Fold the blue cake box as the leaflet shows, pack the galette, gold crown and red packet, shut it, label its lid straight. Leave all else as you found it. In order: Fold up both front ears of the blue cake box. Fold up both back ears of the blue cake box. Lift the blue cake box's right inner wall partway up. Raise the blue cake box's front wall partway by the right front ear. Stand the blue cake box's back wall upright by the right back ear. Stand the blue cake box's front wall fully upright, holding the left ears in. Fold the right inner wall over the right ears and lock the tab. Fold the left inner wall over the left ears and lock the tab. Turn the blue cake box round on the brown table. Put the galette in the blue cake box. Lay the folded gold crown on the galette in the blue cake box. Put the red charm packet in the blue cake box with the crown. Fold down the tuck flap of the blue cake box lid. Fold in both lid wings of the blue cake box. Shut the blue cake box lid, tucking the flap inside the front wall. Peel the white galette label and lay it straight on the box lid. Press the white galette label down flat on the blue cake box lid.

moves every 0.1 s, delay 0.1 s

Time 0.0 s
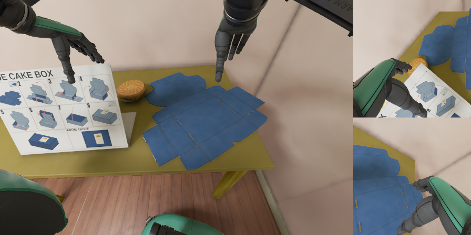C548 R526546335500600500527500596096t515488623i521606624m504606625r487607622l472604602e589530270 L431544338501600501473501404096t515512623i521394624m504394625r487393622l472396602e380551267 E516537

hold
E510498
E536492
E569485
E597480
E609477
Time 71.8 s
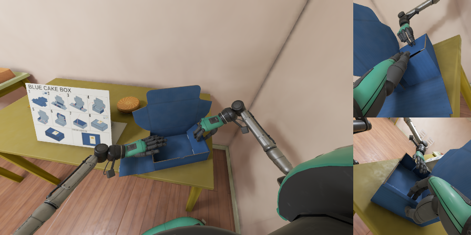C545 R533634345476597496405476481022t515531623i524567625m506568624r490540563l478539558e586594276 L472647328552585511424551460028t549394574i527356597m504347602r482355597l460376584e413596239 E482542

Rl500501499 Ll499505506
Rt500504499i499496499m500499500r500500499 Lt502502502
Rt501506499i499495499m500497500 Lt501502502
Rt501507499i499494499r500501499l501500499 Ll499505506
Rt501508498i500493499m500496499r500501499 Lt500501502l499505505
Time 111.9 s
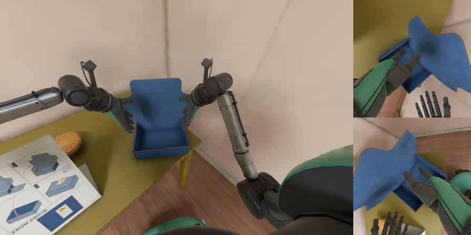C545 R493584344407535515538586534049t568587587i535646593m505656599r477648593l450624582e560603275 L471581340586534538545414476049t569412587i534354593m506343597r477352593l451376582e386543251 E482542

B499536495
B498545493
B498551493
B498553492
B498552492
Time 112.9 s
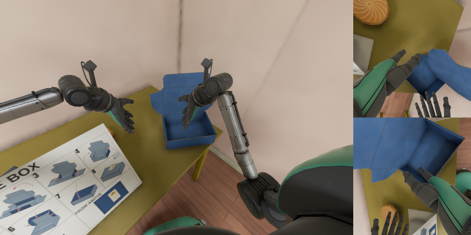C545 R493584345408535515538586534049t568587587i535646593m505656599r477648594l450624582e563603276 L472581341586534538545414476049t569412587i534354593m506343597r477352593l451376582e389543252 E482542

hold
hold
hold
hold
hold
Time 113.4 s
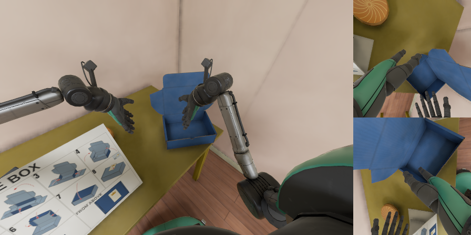C545 R493584344407535515538586534049t568587587i535646593m505656599r477648594l450624582e560603275 L471581340586534538545414476049t569412587i534354593m506343597r477352593l451376582e386543251 E482542

hold
hold
hold
R481488512500497500500i499495506m500496505r501495506l502495506e492490523 L486489510500497500500i499505506m500506507r501505506l501506507
R461477524500494500500i498489512m500490511r502489512l503491511e485477545 L471478520500494500500i498510511m500512513r502511512l502511512
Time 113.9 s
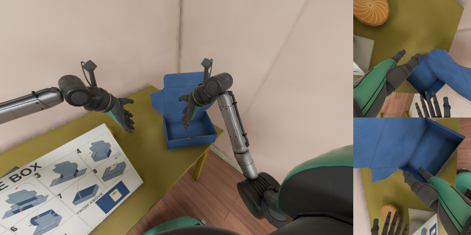C545 R492584345407535514538586534049t568587587i535646593m505656599r477648594l450623582e560603275 L471581341586534538545414476049t569412587i534354593m506343598r477352594l451376582e386543251 E482542

R452473529500492500500m500490511r502489511l503489511e479470549 L463474525500492500500i498511512m500511512r502511512l503512512
R453476527500492500500i498488510m500492507r502488511l503490509e481468543 L463478523499493500500i498513511m500513511r502513512l501506506
R457483521500493500500i499495505m500494504r501494505l501496503e481472533 L464485516500494501500i500505505m500505505r500505505l501505504
R461492514501495500500i499494505m500494503r500494505l501497502e485477524 L465493509500494501500i500505504m500505504r500505503
R462504506501496500500t500501500i500497502m500508492r500498502l500498502e489485514 L463504501500495501500i500501501m500501500r500499499l501501501
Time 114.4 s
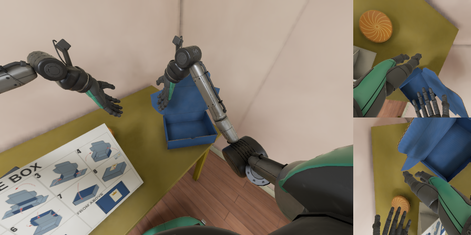C545 R469573357407535501533586539033t568587587i532632608m505639617r479632609l454611595e551589296 L452571352580535548548414482034t569412587i532369609m506359614r479367610l454389595e385539250 E482542

R464512501500497500500t498502499i500495503m500503497r500495504l501496503e493489509 L461512495500496500500t498499500i499503502m500503502r500501500l501502502
R465518498500497500500t496504498i499494504m500493504r501493504l501495504e494492506 L460519492500497500500t497497499i499504502m500505503r501505504l501504503
R466521496501497500500i499494504m500490507r501495503l501496502e495493506 L461521491500497501500t496497499m500506505l501504503
R466522495500498499500t502498501i500502499m500497502r500503498l499503498e493493505 L461522491t501501500i500499499m500501500r500501501l500499499
R467521495500498499500l499504497e490492506 L461521491499498501500m500498499
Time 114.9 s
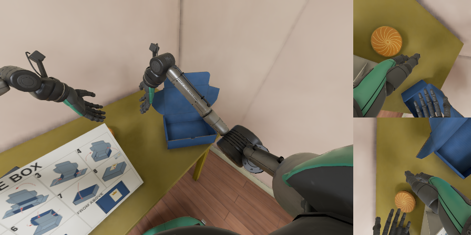C545 R450580357407536496531585542023t565591585i531623614m505634618r480625614l456605600e547583302 L432579349577536553550415485025t566410586i531374612m506365619r480373613l455394599e380541240 E482542

R466521495500497500500e488491505 L461520491499497501500m500497498
R467522496500497500500e484494502 L461521490500497501500
R467521496501498499500 L461521490500497500500
R466522495501498499500 L461521490500497500500
R466521495500497499500 L461520491500497501500
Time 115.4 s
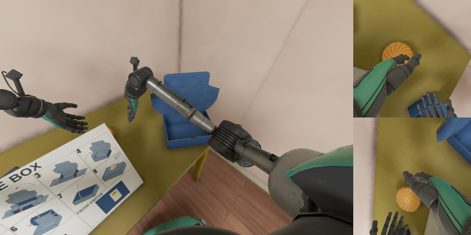C545 R432592354408537492531585544030t568588587i532628611m505637617r480630612l455609597e539579303 L411590345574537557551415488030t568412586i532371610m506362617r479371612l455391597e377544230 E482542

R467521496500497500500 L461521491500497501500
R469522496500498500500e476491497 L462522491499497501500
R472525496500498499500e481488500 L466524492
R482531498e490490502 L477531494500498501500
R494536500e498496502 L487536496
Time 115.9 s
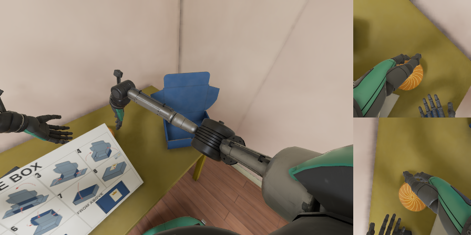C545 R416604352408538487529584545030t568588587i532628611m505637617r480630612l455609597e526575302 L391602341571538560553415491030t568412586i532371610m506362617r479371612l455391597e376547225 E482542

R501524501e502499501 L496524499
R502509501
L500500499
R500499499
hold
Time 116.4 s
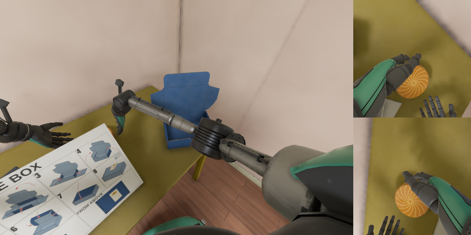C545 R415612352408538488529584545030t568588587i532628611m505637617r480630612l455609597e525574302 L389611340570538560553416491030t568412586i532371610m506362617r479371612l455391597e377550226 E482542

hold
L500499501
R499499500
L500499500
hold
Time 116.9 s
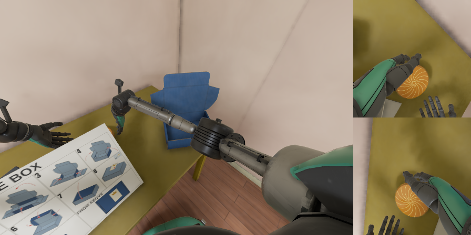C545 R415612352409538488529584545030t568588587i532628611m505637617r480630612l455609597e525574302 L389610340570538560553416491030t568412586i532371610m506362617r479371612l455391597e377550226 E482542

hold
R500507499e502500501 L500507500500500499500
R501515499500500501500e503500502 L501515499
R501519500e502502500 L501519499
R500519500500500501500e499503497 L501519500
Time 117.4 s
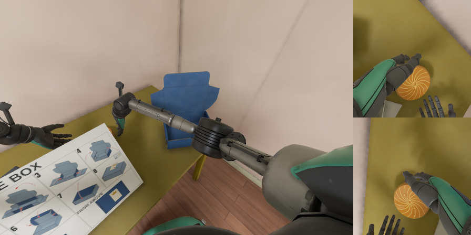C545 R415616352408538488529585545030t568588587i532628611m505637617r480630612l455609597e525574303 L389614340570537560552415491030t568412586i532371610m506362617r479371612l455391597e377551226 E482542

R500520499e498502497 L501520500501500499500
R500517499e498499499 L501518500
R500510499e499498500 L500511500
hold
hold
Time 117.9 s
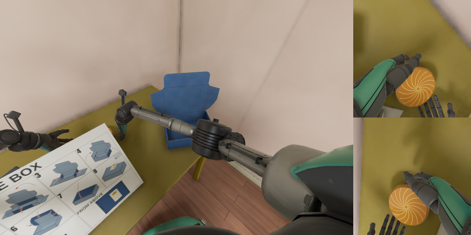C545 R415624351408537487528585545030t568588587i532628611m505637617r480630612l455609597e525574302 L390622340571536561551415491030t568412586i532371610m506362617r479371612l455391597e379555228 E482542

R501500500500500500500
R500500500 L501499500
R496500498499500502500 L505500501501500498500
R492500496499500504500e496499500 L509500503502500497500
R490500495499500504500e495497500 L511499504502500497500
R491499496499500503500e495496500 L510499505501500497500
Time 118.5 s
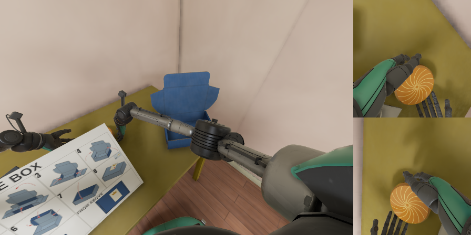C545 R412624350407534487525586544030t568588587i532628611m505637617r480630612l455609597e524574301 L392622341572533561549414489030t568412586i532371610m506362617r479371612l455391597e379555228 E482542

R492499497499500502500e495496500 L509499504501500497500
R494498497499500502500e496496500 L507499503
R495495498e498495501 L505496502
R496492498e500494503 L504492502
R497489498r500499501e501494505 L504490501m500502501
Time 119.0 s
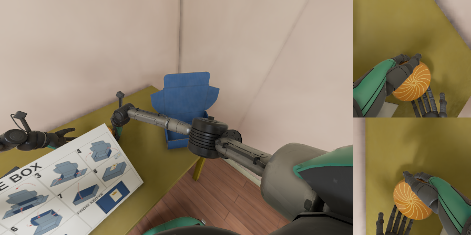C545 R409623349406530487522588543031t568588587i532628611m505639616r479631611l455609597e522572302 L395621343573530562546412488031t568412586i532371610m506361615r479370611l455391597e379556229 E482542

R497487498r500498501e502493505 L504487501
R497485498e502490506 L504485501m500503502r500502501
R497483498m500497502e503488508 L504483501
R497480498r500497502e504486509 L503481501m500504503r500503502
R497478497e504488508 L504478502
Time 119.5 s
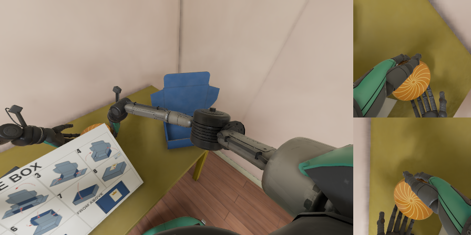C545 R408616349406531487523587543031t568588587i532628611m505639615r479631610l455609597e523567305 L396614343572531562547412489031t568412586i532371610m506360615r479370610l455391597e378553228 E482542

R497474498m501496503r500497502e504489506 L504474502m500505504
R497471498e504489506 L504471501
R497468497r500497502 L504469501m499506504r501503502
R497469497m500495503 L504470501m499506504
R497479498m499495504 L503479502m499507505
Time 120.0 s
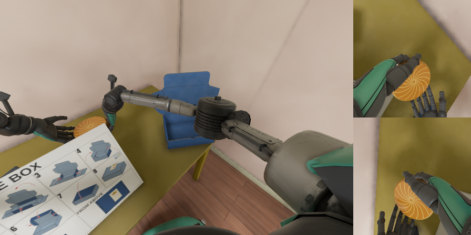C545 R408603348406532487523587543031t568588587i532628611m507639615r479629611l455609597e525561309 L397601343572531562547413489031t568412586i532371610m506361615r479371611l455391597e377549226 E482542

Rm499495504 Lm500506504
Rm499495504 L503498501m500506504
Lm500506504
Lr500501501
R499497497 L505498501
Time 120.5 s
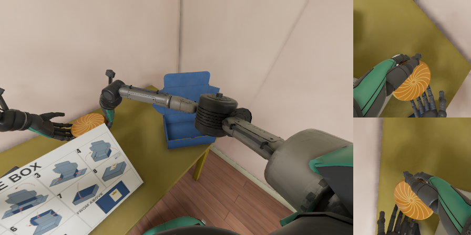C545 R408599348406531487523587543031t568588587i532628611m506638616r479629611l455609597e525559310 L397598343572531562547413489030t568412586i532371610m506362616r480371612l455391597e376547225 E482542

R511491499500501502500m499494504 L516491504501501499500
R526484502500502502500r500499501 L531483507501503499500e501494507
R536479505499502501500 L542478509501503499500r499501501e502493512
R538477505499502501500 L544478509501503499500e502493512
R538477504499502502500 L543478509501503498500
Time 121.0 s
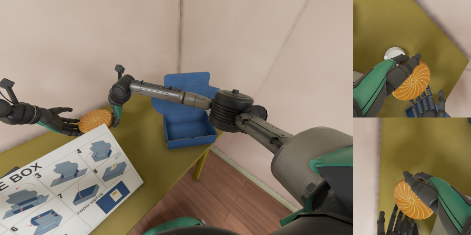C545 R419593350406531490524587542030t568588587i532628611m505637617r479629611l455609597e536559313 L408592345574531560547413487030t568412586i532371610m506363616r479370611l455391597e376546228 E482542

R537477503500502502500m500495503 L542478509500504498500r500502501
R536477504500502501500e537492504 L542477509501504499500m500505504
R536477504499502501500i500500499e535490502 L543477509501504499500
R537477504499502502500m500496503 L543478509
R537477504500502502500r501499501 L543477509501503498500
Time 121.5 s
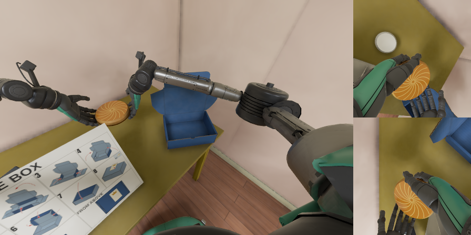C545 R439582354405531495526587541030t568588587i532629610m506637617r479629612l455609597e556555316 L429581349577531555546413485031t568412586i532371610m506362616r479371611l455391597e379543236 E482542

R538478505500502501500m500496503 L543478509501504498500
R537477505500502501500i499500501m500496503 L543477509501504499500m500506504
R535478504499503501500 L541478508500503499500m500507504
R532480502e528491493 L537480506500503499500e511491520
R516487495500502502500r500499501 L521488499501503499500r501501501
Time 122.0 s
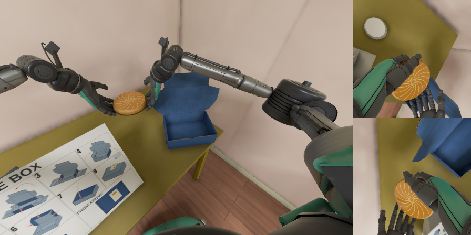C545 R459572357405531500529587539031t568588587i532630610m506638616r480629612l455609597e573552314 L449570353580531551545413483030t568412586i532371610m506363616r479371612l455391597e383540247 E482542

R497496487500502502500i500498501 L502497490501503499500
R495507485500502501500 L500507489501503498500r501500500
R506512491 L511512494501503498500m499505504
R523516498500501501500i499499501 L528516500
R535518503r499500500 L540517505500502499500m499505504
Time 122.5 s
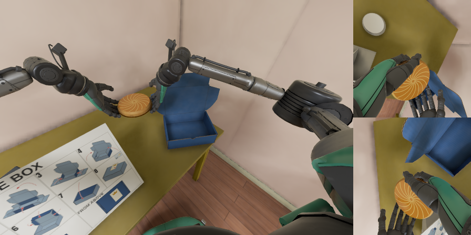C545 R464574354405531503530587539030t568588587i532628610m506638617r480629612l455609597e580551313 L454572350582531548544413480030t568412586i532371610m506362616r480371612l455391597e385540248 E482542

R540518505500501502500 L545519507500502499500e516507523
R539518505 L544518507e518505524
R537518504500501501500 L543518506501502499500r499500500e520506524
R537518503 L542518506e522508524
R538518504500501501500i499498502 L543518506m500507505e524508524
